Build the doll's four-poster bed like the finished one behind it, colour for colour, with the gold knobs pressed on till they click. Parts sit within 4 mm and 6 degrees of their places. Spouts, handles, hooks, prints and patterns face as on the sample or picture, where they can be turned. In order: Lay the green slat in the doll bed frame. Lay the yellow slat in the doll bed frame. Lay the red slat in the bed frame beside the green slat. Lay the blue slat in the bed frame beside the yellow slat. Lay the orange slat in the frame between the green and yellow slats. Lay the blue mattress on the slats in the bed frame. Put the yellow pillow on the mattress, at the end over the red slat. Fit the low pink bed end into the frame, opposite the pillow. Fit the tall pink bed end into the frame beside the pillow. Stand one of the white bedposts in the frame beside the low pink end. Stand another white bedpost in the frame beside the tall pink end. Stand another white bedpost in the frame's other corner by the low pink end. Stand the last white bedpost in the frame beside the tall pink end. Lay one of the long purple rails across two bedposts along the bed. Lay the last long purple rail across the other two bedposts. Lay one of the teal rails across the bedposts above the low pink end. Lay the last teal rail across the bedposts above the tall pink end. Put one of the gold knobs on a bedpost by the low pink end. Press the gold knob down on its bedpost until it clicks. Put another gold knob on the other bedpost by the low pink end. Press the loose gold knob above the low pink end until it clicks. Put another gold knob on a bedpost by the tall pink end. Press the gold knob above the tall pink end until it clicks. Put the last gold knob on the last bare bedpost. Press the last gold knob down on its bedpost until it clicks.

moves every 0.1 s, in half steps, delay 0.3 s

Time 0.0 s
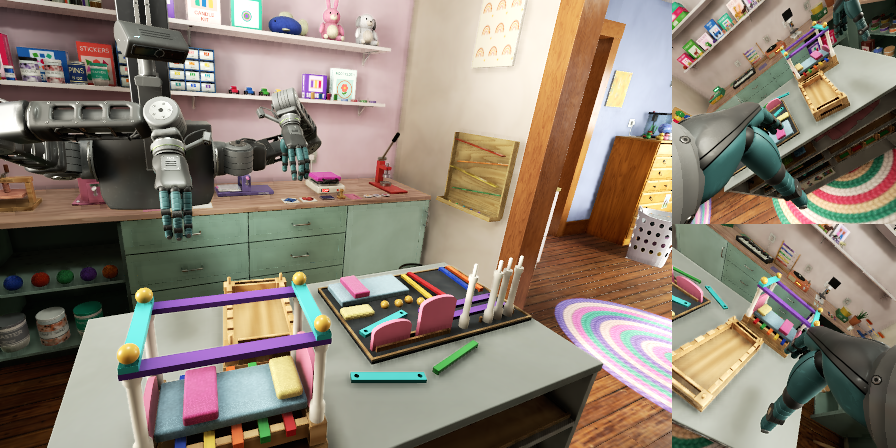C520 R420568420499600500542501409096t515488623i521606624m504606625r487607622e319528429 L464556511500600499457501590096t515512623i521394624m504394625r487393622e465546616

hold
Lm500502500
Li498500500m500519499r500511501
Li496500500m500544485r500542494
Li495500500m502555462r502563467
Lm502541456r503550448
Li498500500m502517469r503523456
Lr501504479
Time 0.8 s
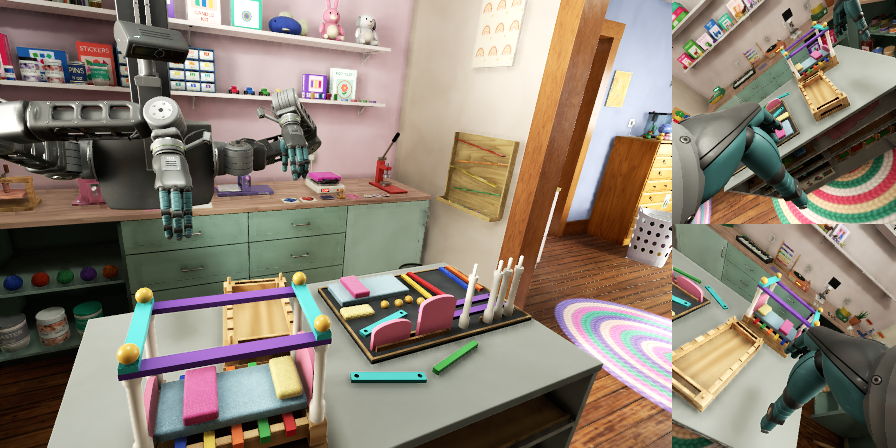C520 R420568420499600500543501409096t515488623i521606624m504606625r487607622e319528429 L464556511500600499457501590086t515512623i518395624m504428617r487423620e465546616

Lm500501494r500500492
Lm500500496
R500498500 L500498500r500499497
R500492500e500492500 L500492500e500492500
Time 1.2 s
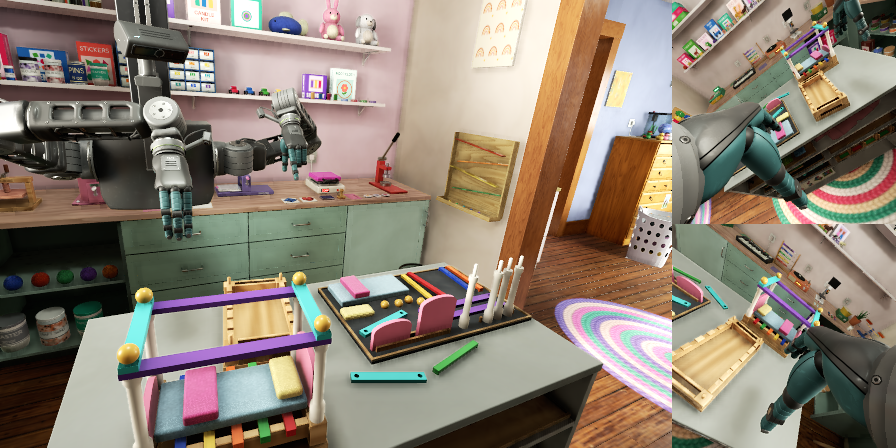C520 R420568420499600500543501409096t515488623i521606624m504606625r487607622e319528429 L464556511500600499457501590072t515512623i515395624m506456578r490461570e465546616

R500482500e500482500 L500482500e500480500
R500472500e500472500 L500474500e500472502
R500466500e500464500 L500466500e500464502
R500458500e500458500 L500458500e500458500
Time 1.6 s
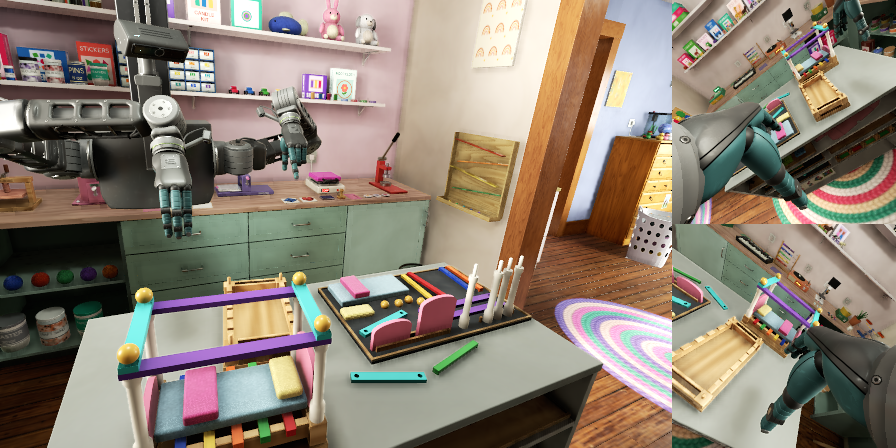C520 R420567420499600500542501409096t515488623i521606624m504606625r487607622e319527429 L464555511500600499457501590072t515512623i515394624m506456575r490460566e465545615

R500452500e500454500 L500450500e503456497
R500446500e501452502 L500446500e506456493
R500450500e501456502 L500452500e505458497
R500458500e500460500 L500458500e500460498
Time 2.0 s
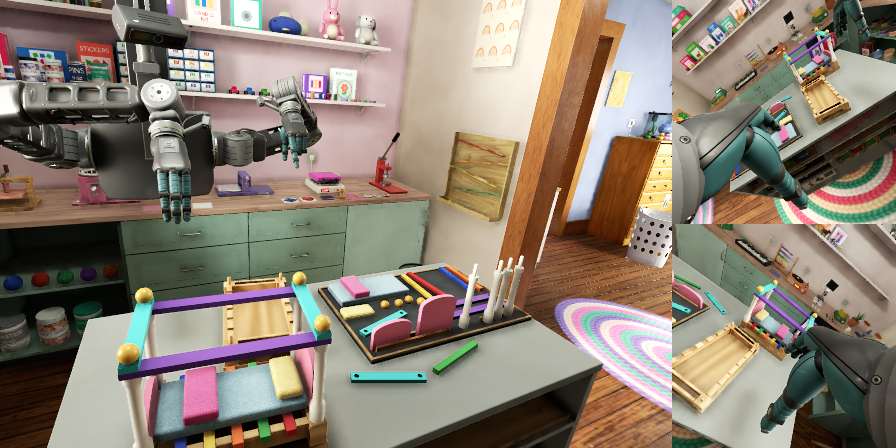C520 R420558420499600500542501409096t515488623i521606624m504606625r487607622e319520429 L464546511501600499457501590072t515512623i515394624m506456575r490460566e465538615

R500462500e500460500 L500460500e500460500
R500462500e500460500 L500462500e500460500
R500460500e500460500 L500460500e500458500
R500462500e500460500 L500460500e498458501
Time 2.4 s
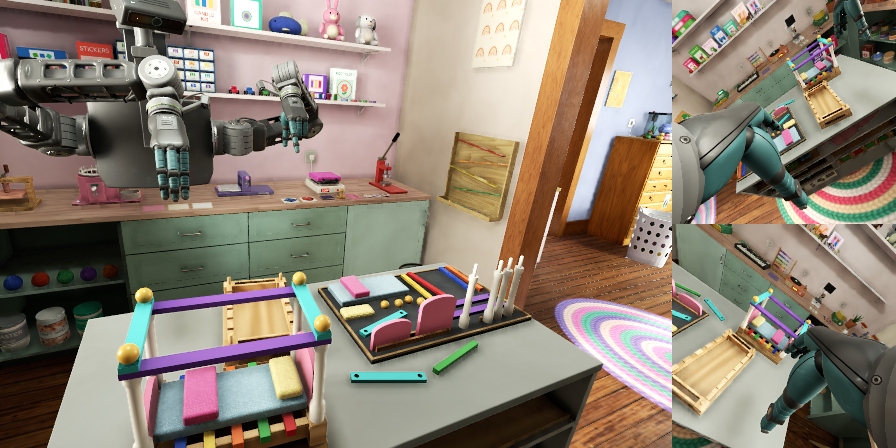C520 R420548420499600500543501409096t515488623i521606624m504606625r487607622e319510429 L464536511500600499457501590072t515512623i515394624m506456575r490460566e466528615

R500460500e500460500 L500460500e500460500
R500460500e500460500 L500460500e500460500
R500460500e500460500 L500462498e500460500
R500462500e500462500 L500462500e500460500
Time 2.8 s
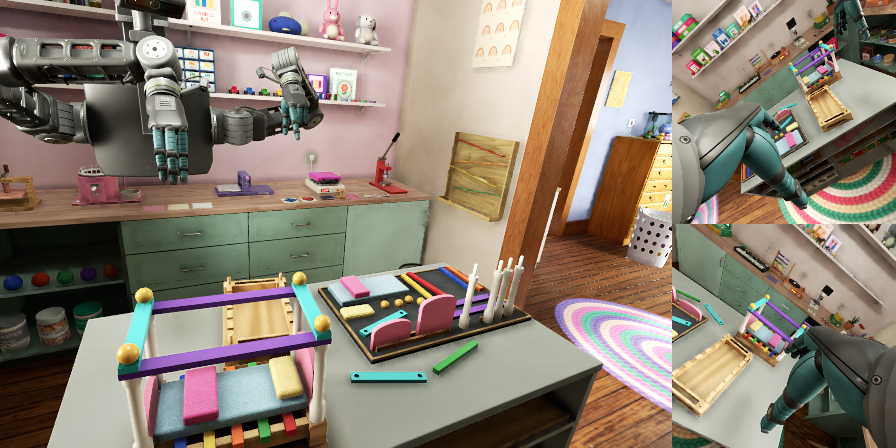C520 R420539420499600500542501409096t515488623i521606624m504606625r487607622e319501429 L464527511500600499457501590072t515512623i515394624m506456575r490460566e466519615

R500460500e500460500 L500460500e500460500
R500460500e500460500 L500460500e500460500
R500458500e500460500 L500458500e500460500
R500460500e500460500 L500460500e500460500
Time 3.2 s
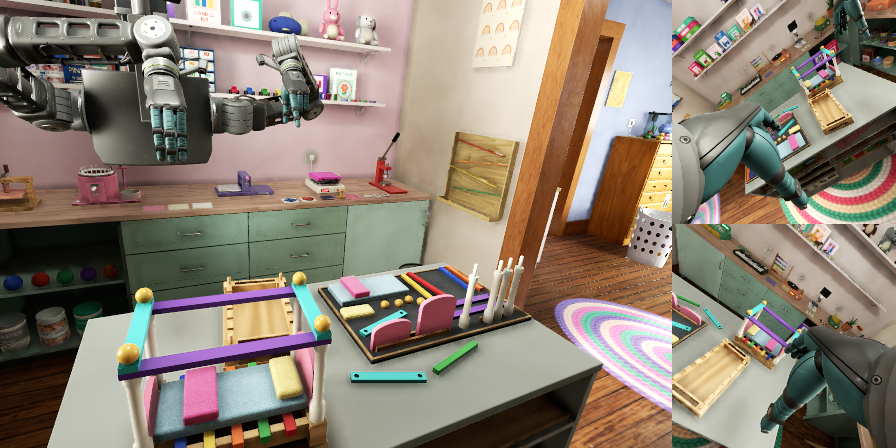C520 R420530420499600500543501409096t515488623i521606624m504606625r487607622e319492429 L464519511500600499457501590072t515512623i515394624m506456575r490460566e466511615

R500460500e500460500 L500460500e500460500
R500464500e500460500 L500464500e500460502
R500460500e500460500 L500460500e500458500
R500460500e500460500 L500460500e500458500
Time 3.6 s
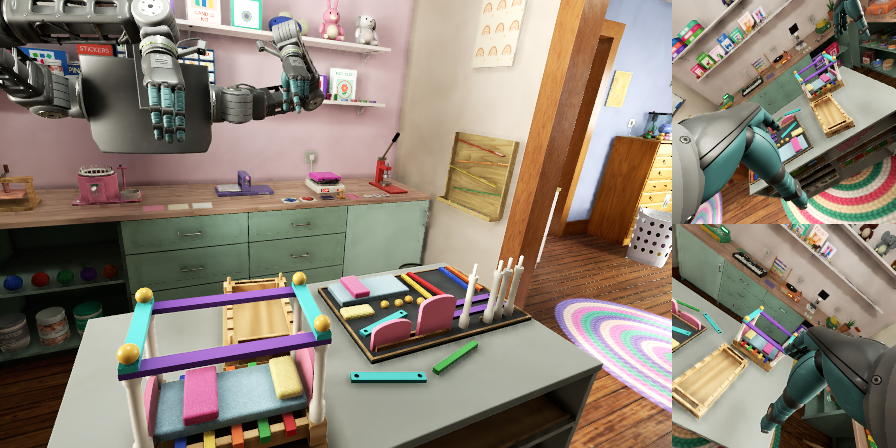C520 R420521420499600500542501409096t515488623i521606624m504606625r487607622e319483429 L464510511500600499457501590072t515512623i515394624m506456575r490460566e466502615

R500460500e500460500 L500460500e500460500
R500460500e500460500 L500458500e500460500
R500458500e500460500 L500458500e500460500
R500460500e500460500 L500460500e500460500
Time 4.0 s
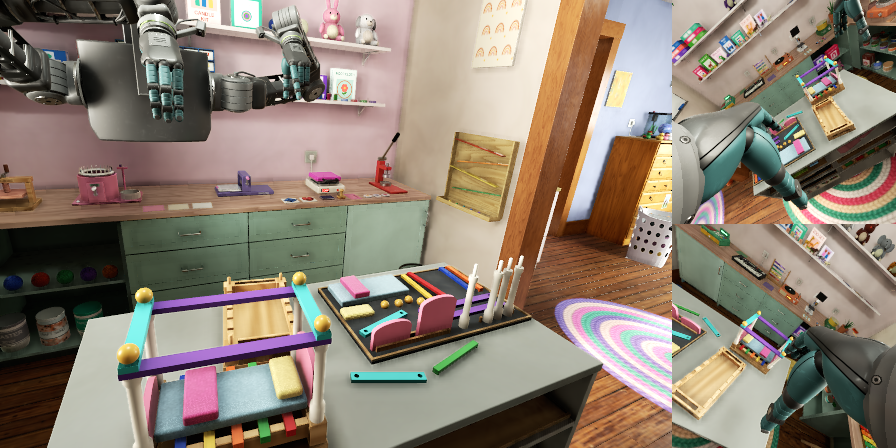C520 R420512420499600500542501409096t515488623i521606624m504606625r487607622e319475429 L464501511500600499457501590072t515512623i515394624m506456575r490460566e466493615

R500464500e500460500 L500464500e500460502
R500468500e500462498 L500468500e495460505
R500476500e499470498 L500476500e492464506
R500486500e500482500 L500486500e497478503
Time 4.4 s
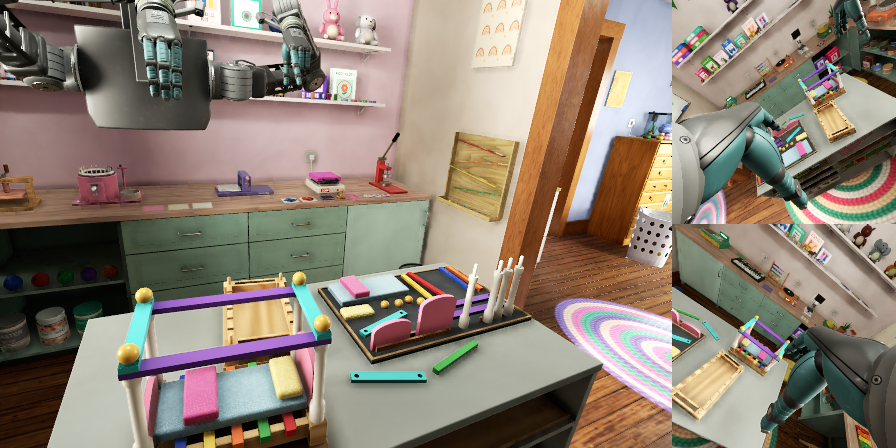C520 R420504420499600500543501409096t515488623i521606624m504606625r487607622e319466429 L464492511500600499457501590072t515512623i515394624m506456575r490460566e466484615

hold
hold
hold
hold
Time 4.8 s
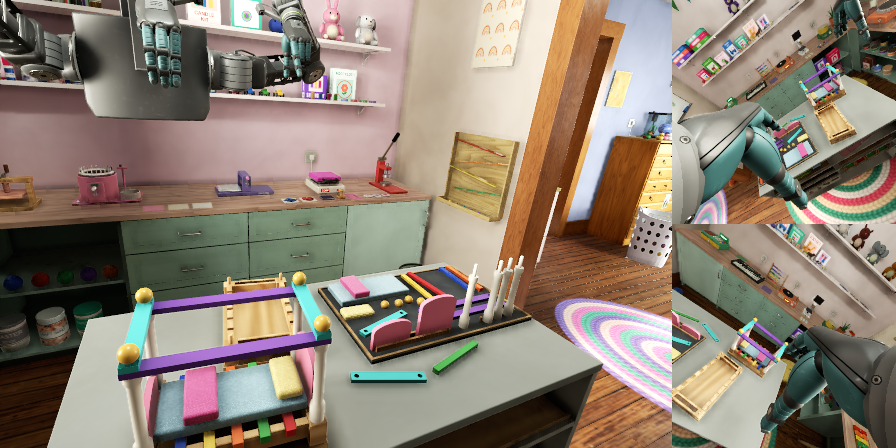C520 R420499420499600500542501409096t515488623i521606624m504606625r487607622e319459429 L464488511500600499457501590072t515512623i515394624m506456575r490460566e465477616

hold
B500501498
B500506491
B500512482
B500519472
B499525463
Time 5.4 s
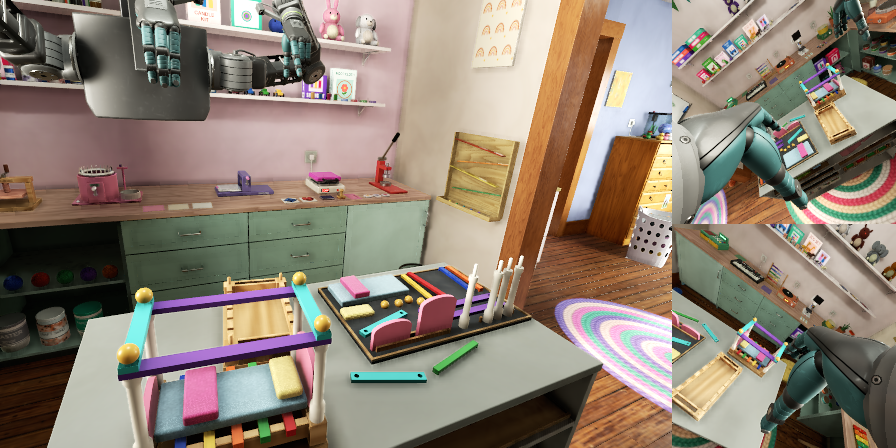C520 R419499420499600500542501409096t515488623i521606624m504606625r487607622e319459429 L464488510500600499458501591072t515512623i515394624m506456575r490460566e465477615

B498531455
B497537448
B496543440
B493547434
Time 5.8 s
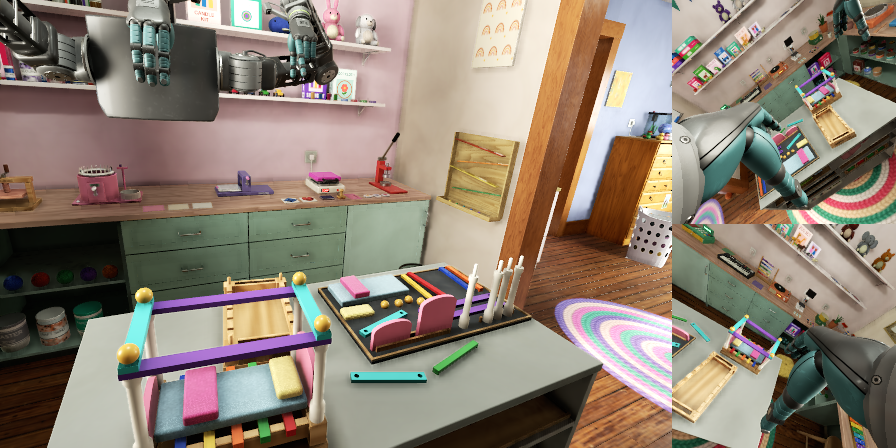C520 R416499418500600500533501406096t515488623i521606624m504606625r487607622e317459435 L469488504500600499467501594072t515512623i515394624m506456575r490460566e478477609

B489551429
R500500502 B486554425
B482555422
B478556420
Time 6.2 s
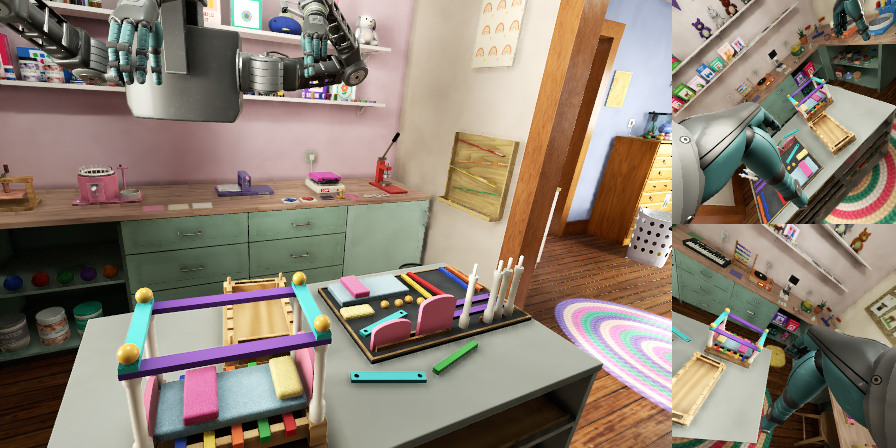C520 R410499418500600500515500401096t515488623i521606624m504606625r487607622e316459452 L478488492500600499485501599072t515512623i515394624m506456575r490460566e505477595

B475555419
B472553420
B469549422
B467545425
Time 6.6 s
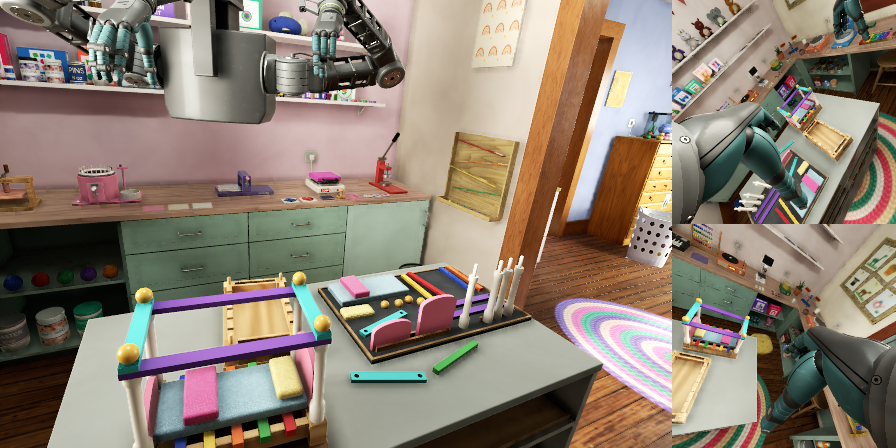C520 R401499425500600501491501400096t515488623i521606624m504606625r487607622e317459479 L485488481500600499509501600072t515512623i515394624m506456575r490460566e535477574

B468541428
B468536433
B469530439
B472525446
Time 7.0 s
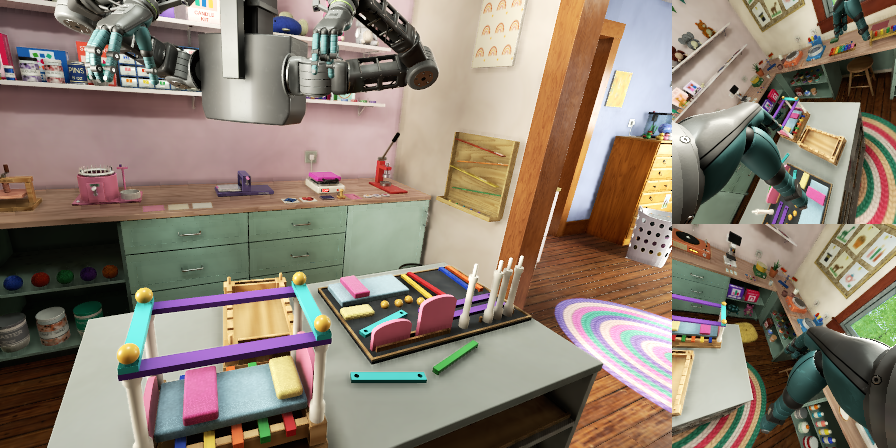C520 R392499440500600501468501405096t515488623i521606624m504606625r487607622e324459512 L487488474500600499532501595072t515512623i515394624m506456575r490460566e558477552

B476520454
B480516462
B484511471
B489507480
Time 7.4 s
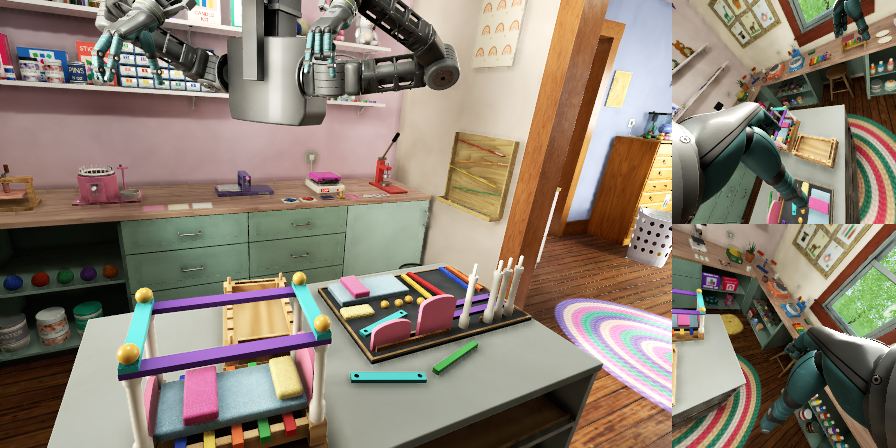C520 R385499455500600501452501412096t515488623i521606624m504606625r487607622e332459539 L485488472500600499548501588072t515512623i515394624m506456575r490460566e569477534

B494504489
hold
hold
hold
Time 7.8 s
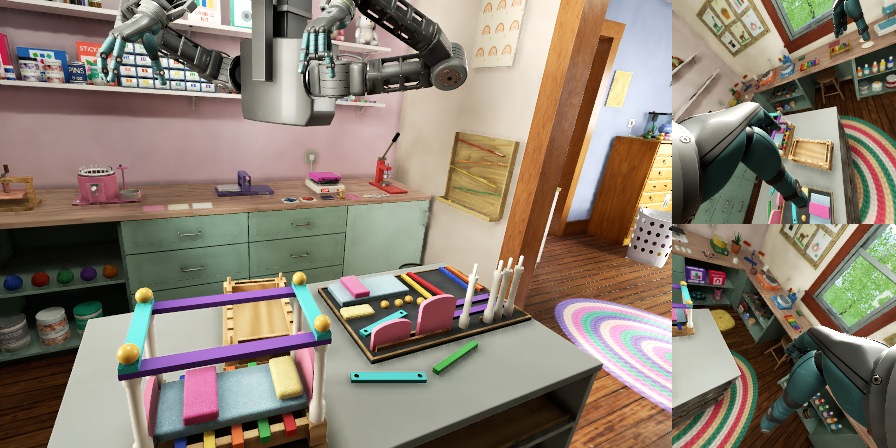C520 R383499463500600501445501417096t515488623i521606624m504606625r487607622e337459553 L483488472500600499555501583072t515512623i515394624m506456575r490460566e573477526

hold
hold
hold
L498500501502500500500
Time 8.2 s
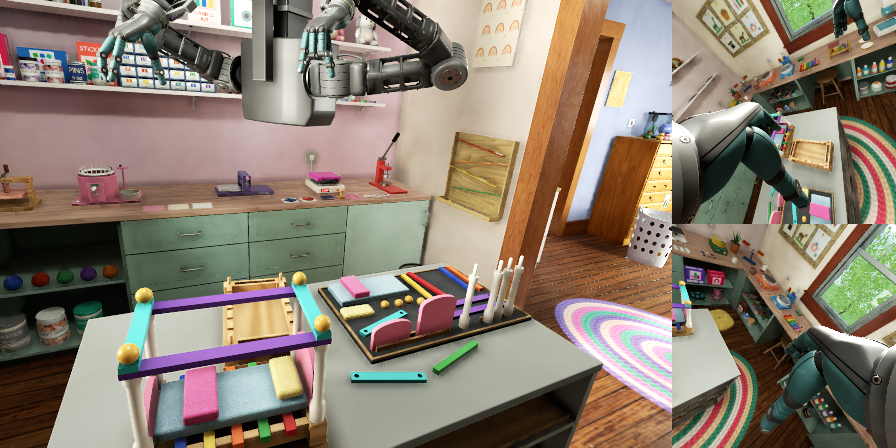C520 R382499463500600501445501417096t515488623i521606624m504606625r487607622e338459554 L483488472500600499555501583072t515512623i515394624m506456575r490460566e573477526

L495502503505498503500
L493504504509496504500
L490506506511496505500
L488506509515496506500
L485506513520494509500
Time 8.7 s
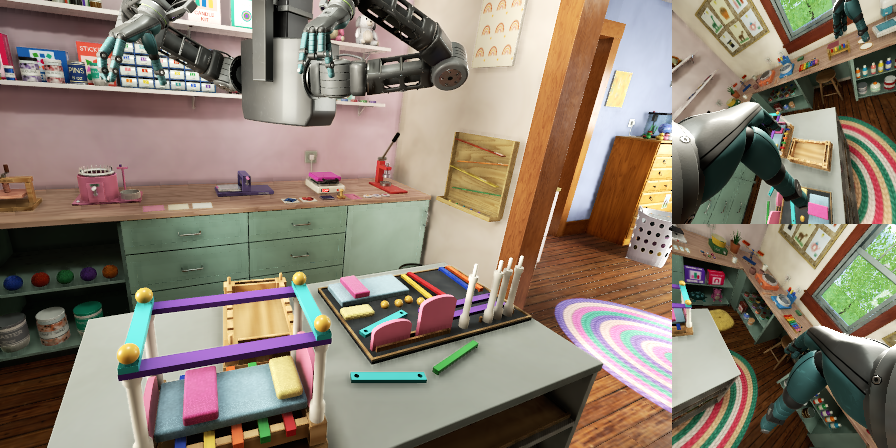C520 R382499463500600501445501417096t515488623i521606624m504606625r487607622e338459554 L482488473499600501555500584072t515512623i515394624m506456575r490460566e573477525

L482508514524492510500e496492489
L480508516526490510500e495488488
L475508517530488511500e494490482
L473506518537486511500e492492473
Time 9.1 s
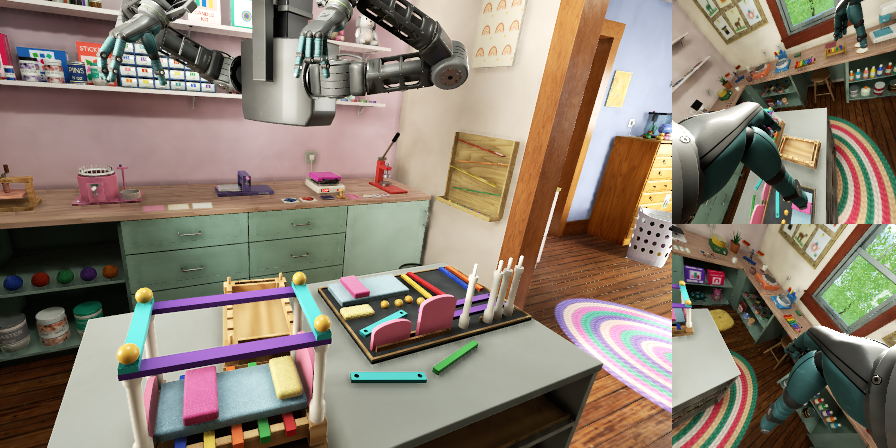C520 R382499463500600501445501417096t515488623i521606624m504606625r487607622e338459554 L480489475494599513552493585072t515512623i515394624m506456575r490460566e572476522

L474506523541486510500
L472504524543484510500
L470502524547480509500
L470500524552478506500e490494471
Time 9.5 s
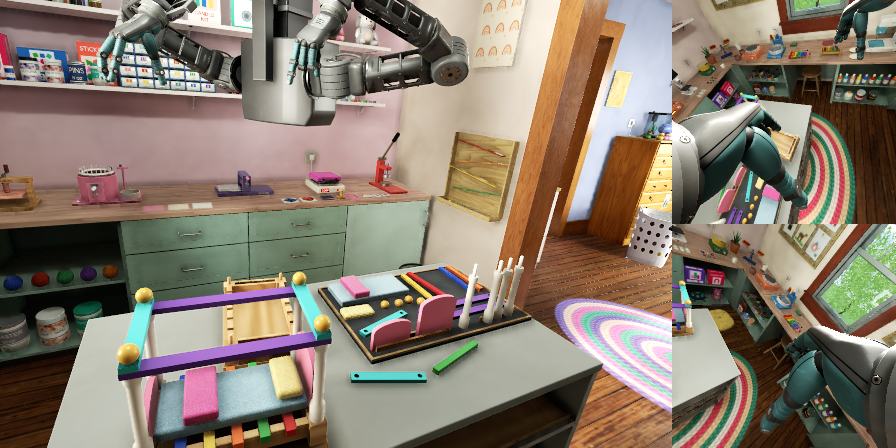C520 R382499463500600501445501417096t515488623i521606624m504606625r487607622e338459554 L474491480484593534546476586072t515512623i515394624m506456575r490460566e571474518

L469498526554478505500e490494473
L469494526559478504500e487500468
L470490524564476501500e484504463
L469488519568474498500e484508463
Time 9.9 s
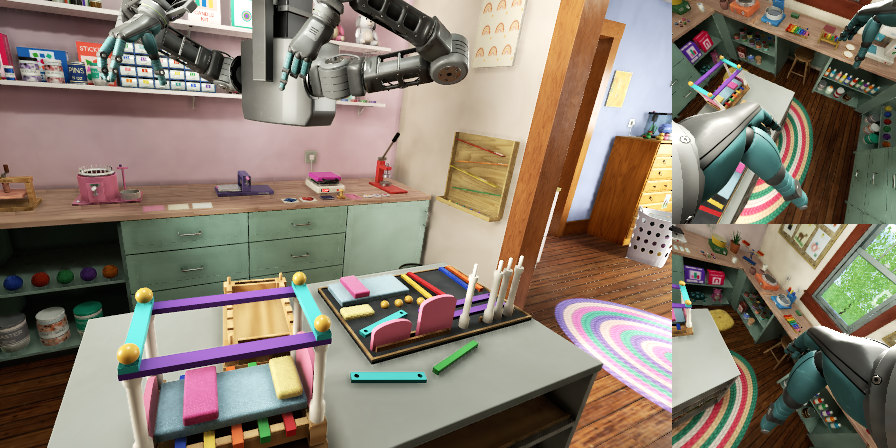C520 R382499463500600501445501417096t515488623i521606624m504606625r487607622e338459554 L467490486471574561536449578072t515512623i515394624m506456575r490460566e569473512

L469486517572474492500e484510463
L471482512575476489500e484512463
L472478506579476486500e482516463
L475476500583478480500e480522462
